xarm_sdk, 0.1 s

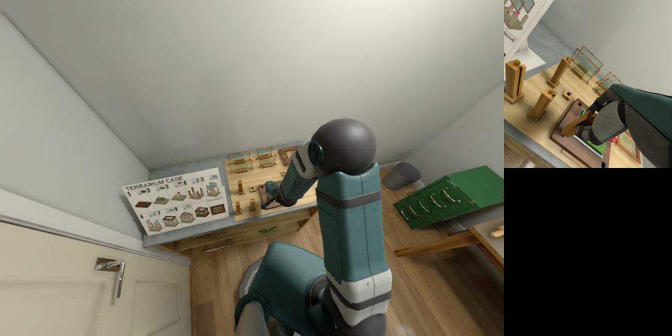R 353 300 982, -5 -1 -100, 75 66 -4, 7, tips 16 31 124, 16 61 124, 6 45 62. Base. Head 28 56. Camera 3 207 1756, 49 27 -83, 48 -88 0
arm.set_servo_cartesian([352.6, 299.8, 981.5, -177.4, -1.4, 131.3])
arm.set_gripper_position(63)
arm.move_thumb(16.2, 30.7, 123.8)
arm.move_index(16.4, 60.6, 124.4)
arm.move_middle(6.5, 45.1, 62.5)
base.move(0.0, 0.0, 0.0)
head.move(28.4, 56.0)

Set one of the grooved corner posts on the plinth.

arm.set_servo_cartesian([352.7, 299.8, 981.0, -177.2, -1.5, 131.1])
arm.set_gripper_position(0)
arm.move_thumb(16.2, 43.4, 119.9)
arm.move_index(17.5, 52.1, 121.5)
arm.move_middle(6.4, 44.4, 62.9)
head.move(28.3, 56.0)
